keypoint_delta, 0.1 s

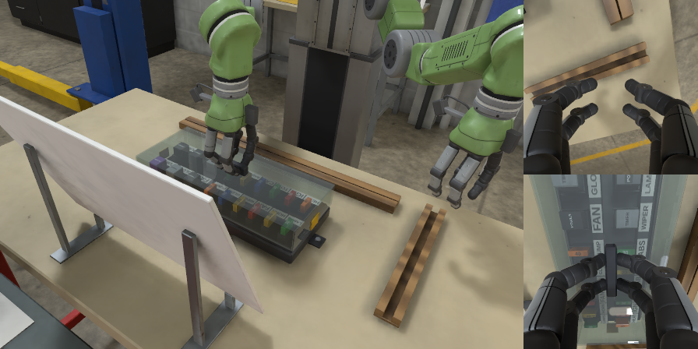R -41 434 621, 0 100 1, 55 -1 84, 7, tips 18 -11 145, 18 12 146, -18 12 145, -18 -11 145. L 346 406 522, -4 100 -2, 82 5 56, 33, tips 18 25 147, 18 -25 147, -18 -25 146, -18 25 147. Base. Camera 530, 2 59 80, 100 -4 0

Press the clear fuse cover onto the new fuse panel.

R500499500503500505496500494t500529482i500459471m500459471r500539473 L500500500496499498504500503i500500500m500500500r500500500 B500500500
